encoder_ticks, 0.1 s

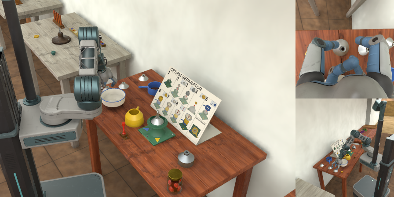R joints 15 -95 48 99 7 8 102, 348 456 54, 19 40 -90, 91 -42 0, 48, tips 0 -34 157, 52 0 157, 0 32 158, 23 0 98. Torso joints 553. Base. Camera 197 -1358 1216, 18 80 -58, 98 -22 0
2223,963,2596,3175,2124,2134,3212,48,0,-34,157,52,0,157,0,32,158,23,0,98,553,0,0,2048

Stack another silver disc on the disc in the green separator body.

2213,975,2627,3160,2123,2117,3213,48,0,-34,156,52,0,157,0,32,158,23,0,99,553,0,0,2048
